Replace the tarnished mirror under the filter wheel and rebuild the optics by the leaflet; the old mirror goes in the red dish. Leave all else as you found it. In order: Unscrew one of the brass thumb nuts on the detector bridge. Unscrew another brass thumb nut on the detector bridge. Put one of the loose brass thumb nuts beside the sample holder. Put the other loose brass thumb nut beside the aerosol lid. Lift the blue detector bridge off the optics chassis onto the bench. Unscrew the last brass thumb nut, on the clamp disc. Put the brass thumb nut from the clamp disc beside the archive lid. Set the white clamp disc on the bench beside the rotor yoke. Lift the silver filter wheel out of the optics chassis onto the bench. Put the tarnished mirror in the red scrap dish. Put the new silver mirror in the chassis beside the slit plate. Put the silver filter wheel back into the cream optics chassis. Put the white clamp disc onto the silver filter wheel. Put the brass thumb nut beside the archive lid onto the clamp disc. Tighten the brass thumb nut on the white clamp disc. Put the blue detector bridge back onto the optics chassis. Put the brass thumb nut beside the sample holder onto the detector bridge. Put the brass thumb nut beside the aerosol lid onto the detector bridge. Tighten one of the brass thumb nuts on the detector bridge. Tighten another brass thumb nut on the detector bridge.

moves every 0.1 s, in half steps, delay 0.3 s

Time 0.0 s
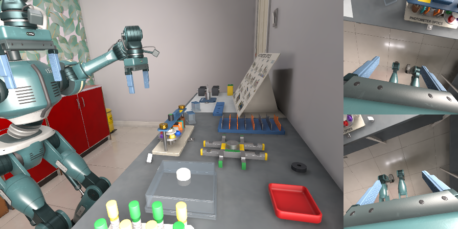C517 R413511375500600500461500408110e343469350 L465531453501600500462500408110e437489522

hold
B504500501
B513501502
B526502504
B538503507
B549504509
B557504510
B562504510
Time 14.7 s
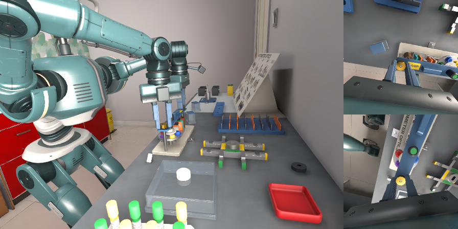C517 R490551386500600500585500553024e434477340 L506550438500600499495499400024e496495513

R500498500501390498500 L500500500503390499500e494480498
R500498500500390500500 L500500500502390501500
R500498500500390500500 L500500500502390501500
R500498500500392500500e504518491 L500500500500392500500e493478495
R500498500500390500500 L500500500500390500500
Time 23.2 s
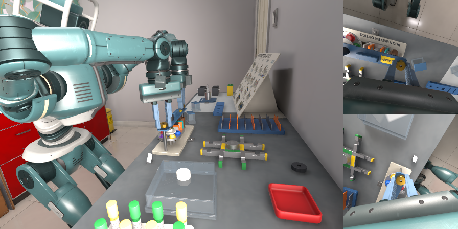C517 R490551386500600500419500442023e437494333 L507549438500600500498500600024e491480510

R500498500501392498500 L498500499502392501500
R500498500500392500500e503510499 L498500499502392501500
R500498500500398500510 L498500499502398501510
R500498500500434500509 L498500499502434501509
R500500500500476500500
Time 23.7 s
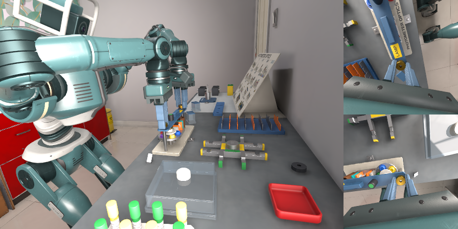C517 R490551386500600500505500400023e438498332 L507549438500600500415501552024e487473507

R500502500500496500500 L502500501500496500500
R500502500500508500500 L502500501500506500500
R500500500500546500500 L500500500500544500500
R500500500500584500500e499486504 L500500500499586502500
R500500500500606500500 L500500500499608502500
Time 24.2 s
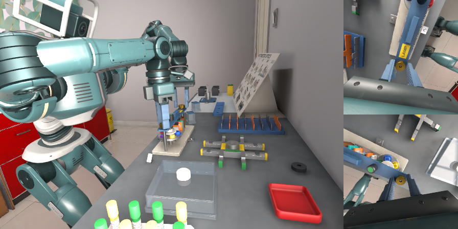C517 R491551386500600500532500405032e438499332 L506549438500600500404500527033e485471506

R499500502500610500500 L500500500498610499500e513522512
R500500500502608501500 L500500500498608499500
R500500500502608501500 L500500500500608500500
R500500500500610500500e496480505 L502500501500610500500
R500500500500608500500 L500500500500608500500
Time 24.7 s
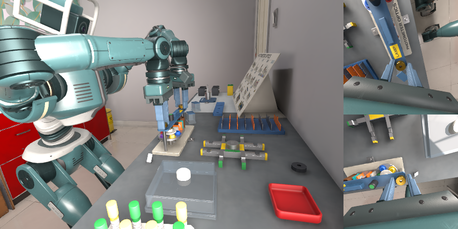C517 R491551386500600500455500411032e438495333 L506549438500600500452500588033e489477509

R500500500500608500500 L500500500498608499500
R500500500502610501500 L500500500498608499500e509518506
R500500500502610501500 L500500500500608500500
R498500499500610500500e495480507 L500500500500610500500
R500500500499608502500 L500502500499608502500
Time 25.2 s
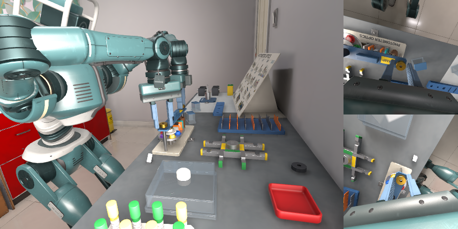C517 R491551386500600500401500490032e437491334 L506549438500600500548500588033e492484511

R499500502499608502500 L500500500499608502500
R500500500500610500500 L500500500500610500500e506514502
R500500500500608500500 L500500500498610499500
R500500500500608500500e494476509 L500500500498608499500
R500500500500610500500 L500500500500608500500
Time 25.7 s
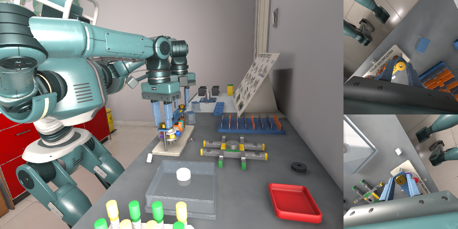C517 R491551386500600500447500585032e436487335 L506549438500600500600500496033e494489512

R500500500500610500500 L500500500500610500500
R500500500500610500500 L500500500500610500500e504512501
R500500500500610500500 L500500500500610500500
R500498500500608500500e494474515 L500500500500610500500
R500500500502608501500 L500502500500608500500
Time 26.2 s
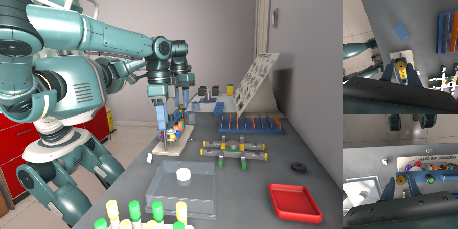C517 R491551386500600500533500594032e435481338 L506549438500600500559500419033e496494512

R500500500500610500500 L500500500499608502500
R500500500500610500500 L500500500500610500500e504512501
R500500500499610502500 L500500500500610500500
R500500500499610502500 L499500502500610500500
R500500500500602500500e493472523 L500500500500602500500
